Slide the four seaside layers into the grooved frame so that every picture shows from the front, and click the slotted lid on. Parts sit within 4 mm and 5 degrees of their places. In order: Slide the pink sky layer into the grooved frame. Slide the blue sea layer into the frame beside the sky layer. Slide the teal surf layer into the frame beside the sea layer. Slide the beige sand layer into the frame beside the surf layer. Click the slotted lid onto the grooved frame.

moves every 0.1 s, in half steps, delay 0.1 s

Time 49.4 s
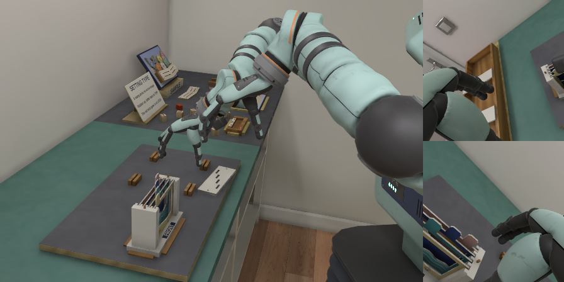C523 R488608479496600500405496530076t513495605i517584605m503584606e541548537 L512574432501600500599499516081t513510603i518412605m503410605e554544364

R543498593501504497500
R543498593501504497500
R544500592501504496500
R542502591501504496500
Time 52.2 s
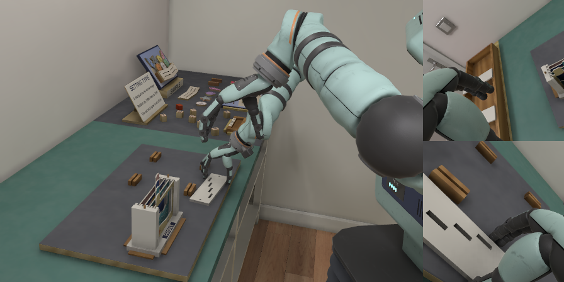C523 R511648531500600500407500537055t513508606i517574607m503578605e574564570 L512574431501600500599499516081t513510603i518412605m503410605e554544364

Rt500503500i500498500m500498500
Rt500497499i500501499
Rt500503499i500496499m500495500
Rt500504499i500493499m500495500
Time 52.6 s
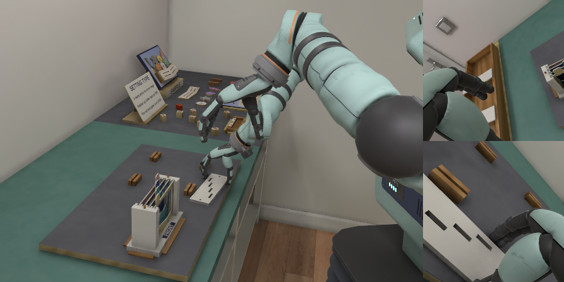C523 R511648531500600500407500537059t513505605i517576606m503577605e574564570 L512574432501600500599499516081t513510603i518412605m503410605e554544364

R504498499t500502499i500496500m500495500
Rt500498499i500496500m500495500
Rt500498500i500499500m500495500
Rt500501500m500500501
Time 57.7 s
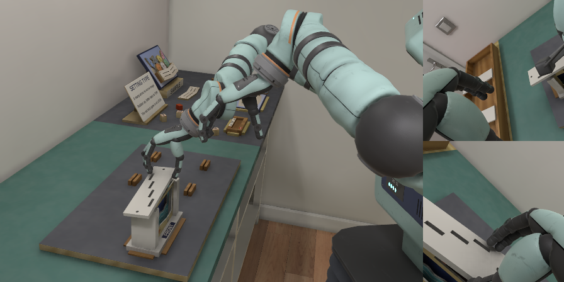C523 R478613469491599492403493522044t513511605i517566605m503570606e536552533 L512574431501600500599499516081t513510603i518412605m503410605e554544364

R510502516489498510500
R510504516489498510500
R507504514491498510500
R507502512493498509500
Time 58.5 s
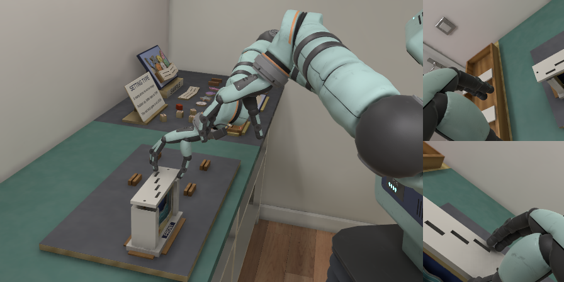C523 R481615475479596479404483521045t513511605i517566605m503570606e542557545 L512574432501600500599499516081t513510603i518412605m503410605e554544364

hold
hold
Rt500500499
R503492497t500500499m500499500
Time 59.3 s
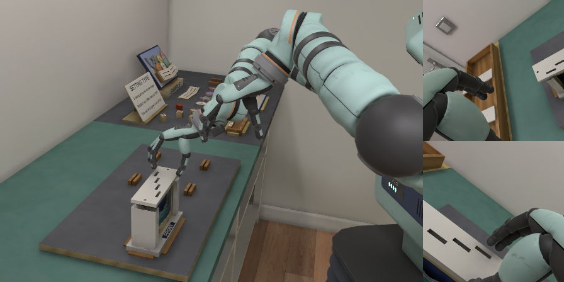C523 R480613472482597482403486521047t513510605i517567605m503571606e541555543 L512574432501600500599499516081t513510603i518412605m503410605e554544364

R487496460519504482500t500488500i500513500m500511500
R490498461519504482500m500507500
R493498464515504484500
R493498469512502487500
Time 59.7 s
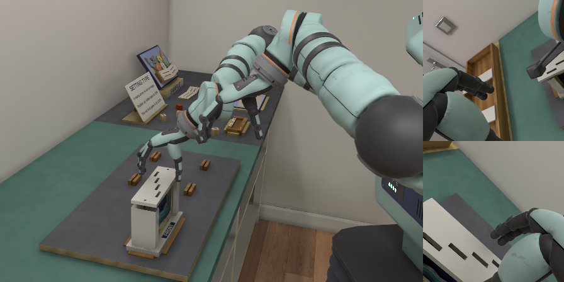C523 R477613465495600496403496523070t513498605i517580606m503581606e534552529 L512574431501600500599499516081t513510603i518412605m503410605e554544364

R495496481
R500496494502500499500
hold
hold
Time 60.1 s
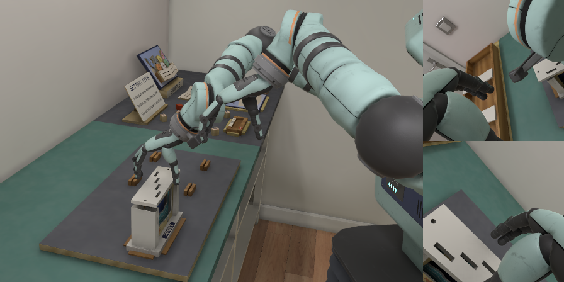C523 R476613461500600500403500523071t513497605i517581606m503581606e532551522 L512574431501600500599499516081t513510603i518412605m503410605e554544364

hold
hold
R504506499t500502500i500499500m501501499
R504514501500498500500t500510501i500494501m501497500
R503516501t500501500i500499500m500499500
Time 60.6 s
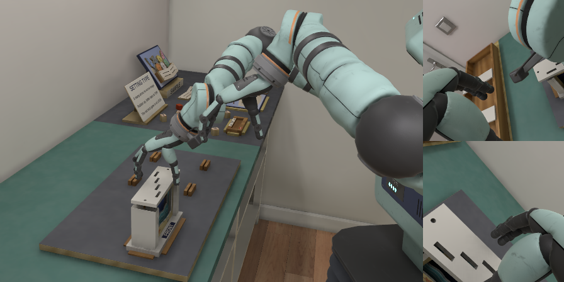C523 R476614461500600500403500523071t513497605i517581606m503581606e532552522 L512574431501600500599499516081t513510603i518412605m503410605e554544364

R503514501t500506500i500496500m500497500
Rt501520499i500487500m500493499
Rt500501500i500499500m500499500
R502496499t500494499i500504499
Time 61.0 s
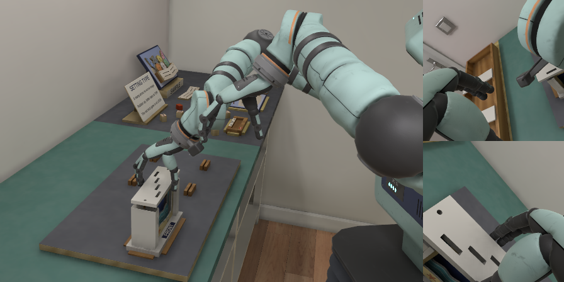C523 R476617462500600500403500522057t513506605i517574606m504578605e531553522 L512574431501600500599499516081t513510603i518412605m503410605e554544364

Rt500488499i500506499m500503500
Rt500493499
Rt500501500i500498500m500497500
Rt500509500i500494500m500495500
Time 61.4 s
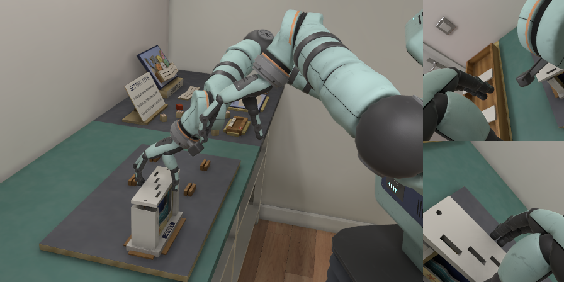C523 R476617462500600500403500522066t513500605i517578605m504579605e531553522 L512574431501600500599499516081t513510603i518412605m503410605e554544364

Rt500510500m500495500
Rt500504500i500495500m500495500
Rt500503500i500495500m500495500
Rt500499500i500499500m499500500
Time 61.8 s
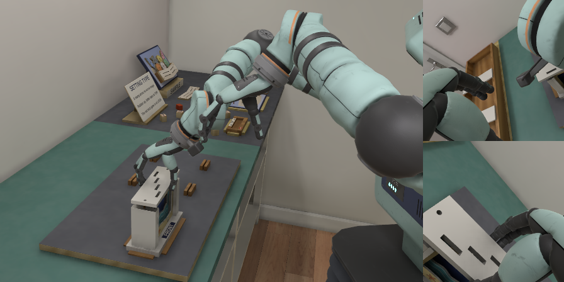C523 R476617462500600500403500522053t513508605i517573605m504573605e531553522 L512574431501600500599499516081t513510603i518412605m503410605e554544364

Rt501516498i500491499m500496499
Rt502532493i500481498m500491498
Rt503542487i500473495m501486497
Rt503536490i500476496m500488498
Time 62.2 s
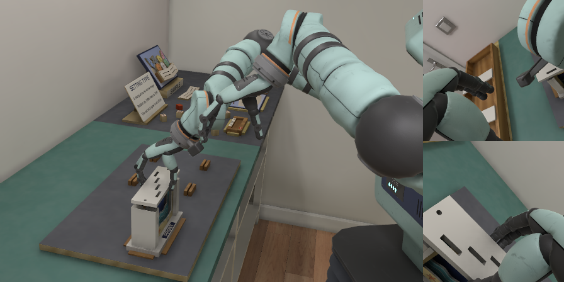C523 R476617462500600500403500522049t513510604i517571605m503572605e531553522 L512574431501600500599499516081t513510603i518412605m503410605e554544364

Rt503532492i499477496m500487498
Rt502525495i499482498m500490499
Rt502518497i499487499m500493499
Rt501513498i500490499m500495499
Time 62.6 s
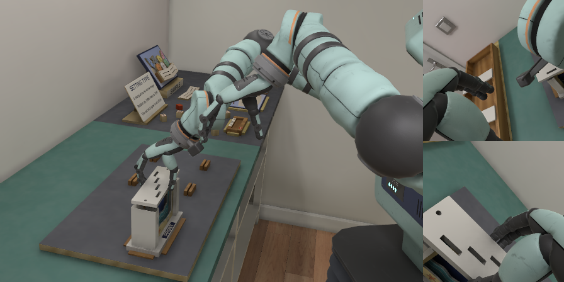C523 R476617462500600500403500522048t513510605i518570605m503571605e531553522 L512574431501600500599499516081t513510603i518412605m503410605e554544364

Rt501510499i500492500m500496500
Rt500507500i500495500m500497500
R501490504t500506500i500496500
R503482508t501510499i500494499
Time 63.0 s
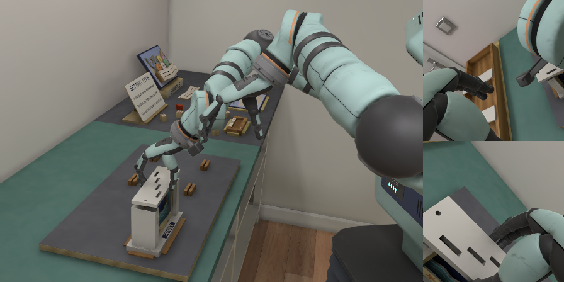C523 R476617462500600500403500522050t513508604i518571605m503571605e531553522 L512574431501600500599499516081t513510603i518412605m503410605e554544364

R502484512500502500500t501517498i499490499m500494499
R502492516500504500500t502526495i499484498m500491498
R502496512500504500500t502527494i499483498m500490498
R501496504t502524496i500484499m500491499
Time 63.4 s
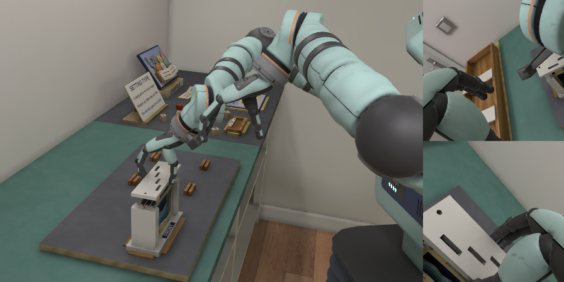C523 R476615465500600500403500524048t513509604i517570605m503571605e532552524 L512574431501600500599499516081t513510603i518412605m503410605e554544364

Rt501521497i500486499m500493499
Rt501517498i500488499m500494499
Rt501514498i500491499m500495499
Rt500511499i500493499m500496499
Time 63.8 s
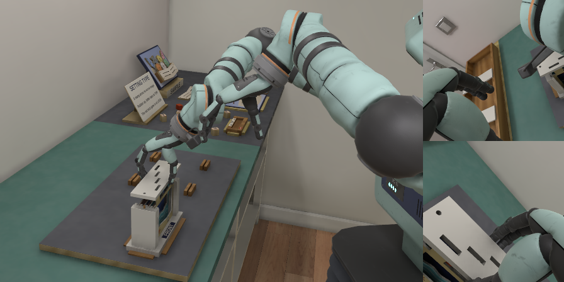C523 R476615465500600500403500524049t513509605i517570605m503571605e532552524 L512574431501600500599499516081t513510603i518412605m503410605e554544364

Rt500509500i500494500m500497500
R502502499t500510500
R502506499t500515499i500491500m500495500
R502506499t501521497i500487499m500493499
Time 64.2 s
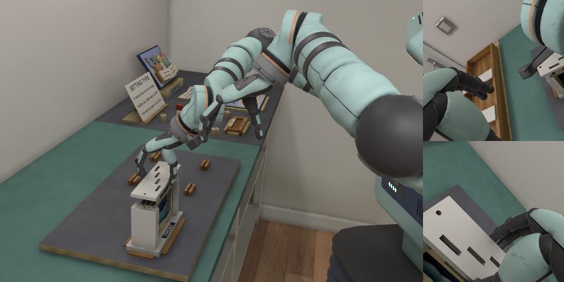C523 R476616465500600500403500524050t513509605i518571605m503571605e532553524 L512574431501600500599499516081t513510603i518412605m503410605e554544364

R502506499499500503500t502530493i500480497m501489498
R503504501t502531493
R504504501t502528494i499481497
R504502499t501524495i499484497m500491498
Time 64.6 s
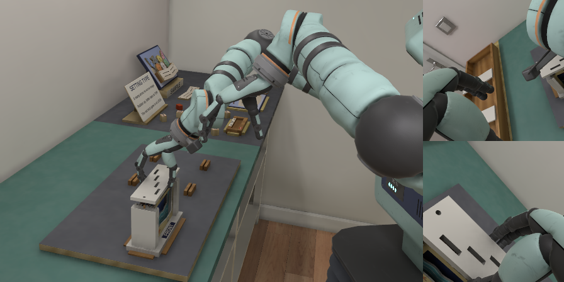C523 R476618465499600500403499525048t513510605i518570606m504571605e532554524 L512574431501600500599499516081t513510603i518412605m503410605e554544364

Rt501519497i499487499m500493499
Rt501515498i500490499m500495499
Rt501511499i500493500m500496500
Rt501509499i500494499m500497499
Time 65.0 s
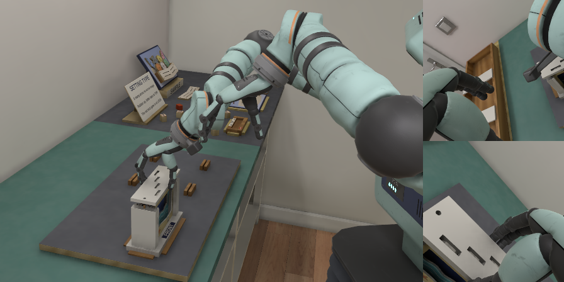C523 R476618465499600500403499524049t513509605i518570605m504571605e532554524 L512574431501600500599499516081t513510603i518412605m503410605e554544364

Rt500508500i500495500m500497500
R502498499t501513498i499492499m500495499
R504502499t501519497i499488499m500494499
R504508501502500499500t502526495i499484498m500491498
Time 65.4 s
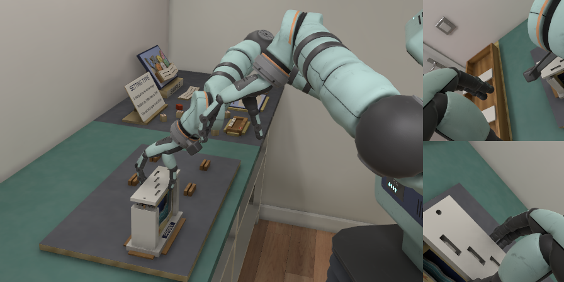C523 R476619465499600500403499524049t513509605i518571605m504571605e532554524 L512574431501600500599499516081t513510603i518412605m503410605e554544364

R504510501t501524496
R502508499t501521497i500486499m500492499e498500494
R502504499t501519497i500487499m500493499
Rt500516498i500490499m500495499
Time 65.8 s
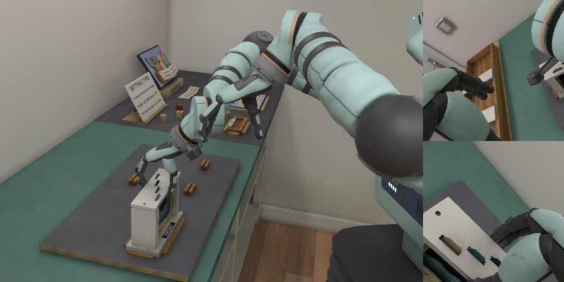C523 R476621465499600500403499524048t513509605i517570605m503571605e531554524 L512574431501600500599499516081t513510603i518412605m503410605e554544364

Rt500514498i500491499
R502498499t500513499i500492500m500496500
hold
hold
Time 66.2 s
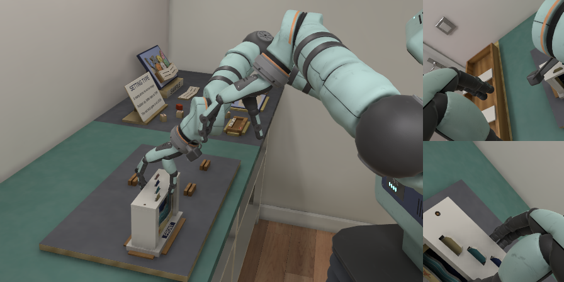C523 R476622465499600500403499524049t513509604i518571605m503571605e531554523 L512574431501600500599499516081t513510603i518412605m503410605e554544364

Rt501511499i500493499
Rt500504500i500498500m500499500
Rt500499500i500501500m500501500
Rt500499500i500501500
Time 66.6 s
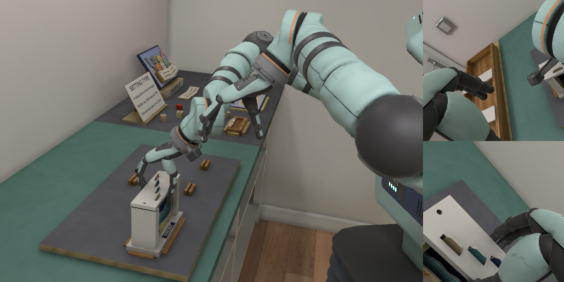C523 R476622465499600500403499524050t513509605i518571605m503571606e531554523 L512574431501600500599499516081t513510603i518412605m503410605e554544364

Rt500498500i500502500m500502500
Rt500498500i500502500m500503500
Rt500497500i500503500m500503500
Rt500497500i500502500m500501500
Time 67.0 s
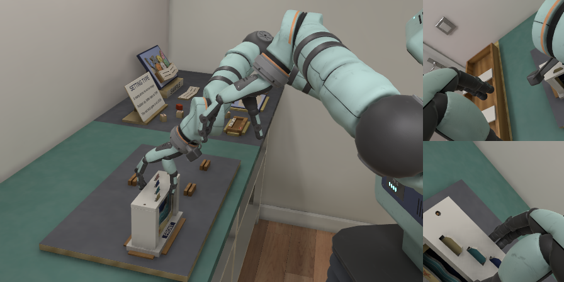C523 R476622465499600500403499524055t513506605i518573605m503574606e531554523 L512574431501600500599499516081t513510603i518412605m503410605e554544364

R504496499i500501500
R504490499
R502484499
R502480499499500498500
R502482499
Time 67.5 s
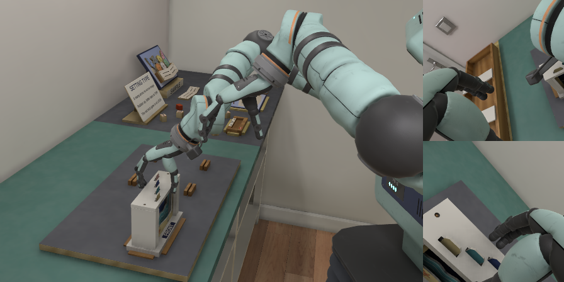C523 R476620465499600500403499524058t513504605i518575605m503575606e531554523 L512574431501600500599499516081t513510603i518412605m503410605e554544364

R502488499
hold
hold
hold
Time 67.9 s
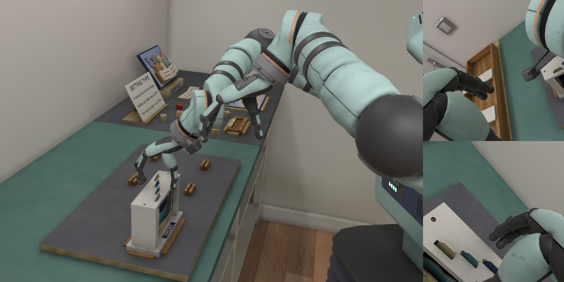C523 R476618465500600500403500524058t513504605i518575605m503575606e532553524 L512574431501600500599499516081t513510603i518412605m503410605e554544364

Rt500505500i500495500m500494500
Rt500510500i500489500m500489500
Rt500511500i500489500m500488500
Rt500510500i500495500m500495500
Rt500503500i500495500m500496500
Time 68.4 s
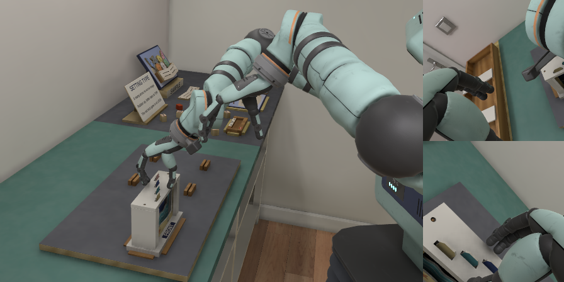C523 R476618465500600500403500524039t513513605i518565606m503564606e532553524 L512574431501600500599499516081t513510603i518412605m503410605e554544364

Rt500503500
Rt500503499i500496499m500497499
Rt501514497i500490498m500494498
Rt500502500i500498500m500499500
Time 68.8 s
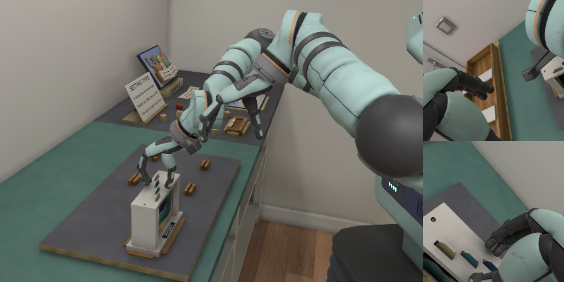C523 R476618465500600500403500524031t513517604i518561605m503561605e532553524 L512574431501600500599499516081t513510603i518412605m503410605e554544364

Rt500498501i500502501
Rt499494501i500505501m500503501
hold
R504500499m500501500
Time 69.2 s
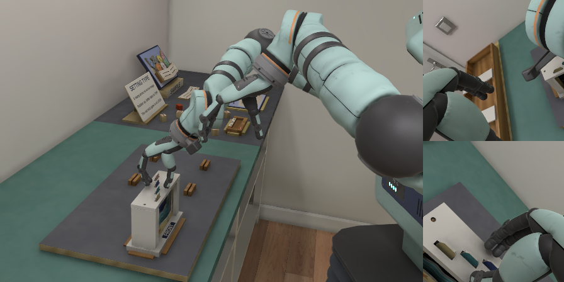C523 R476618465500600500403500524030t513518605i518561605m503561605e532553524 L512574431501600500599499516081t513510603i518412605m503410605e554544364

R504504499
R502506499
R502508499
R504508499
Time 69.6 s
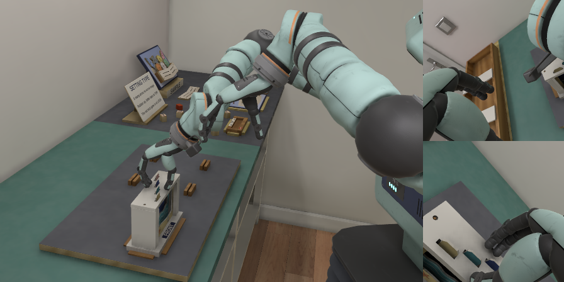C523 R476619465500600500403500524031t513518604i518561605m503561605e532553523 L512574431501600500599499516081t513510603i518412605m503410605e554544364

R504512501500498500500
R502516499
hold
hold
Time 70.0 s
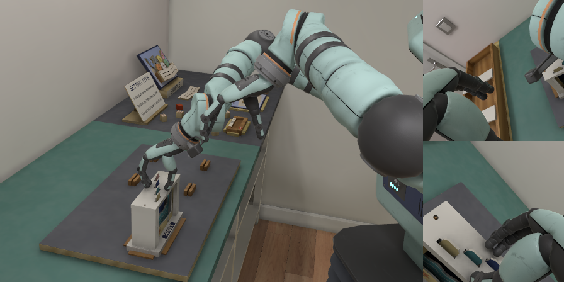C523 R476620465499600500403499524031t513518604i518561605m503562605e531554524 L512574431501600500599499516081t513510603i518412605m503410605e554544364

Rt500499501
hold
R503504501t500492500i500507500m501506500
R503490501t500487500i500512500m501511500
R502464499t500484500i500513500m501512500
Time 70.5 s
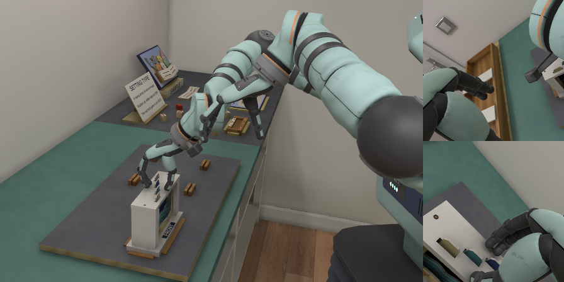C523 R476620465500600500403500524035t513516604i518563605m504564605e531554524 L512574431501600500599499516081t513510603i518412605m503410605e554544364

R504432499t500493500i500507500m500507500
R508412504t500499500i500501500m499501500
R508402510t500503500i500497500m499498500
R509406524
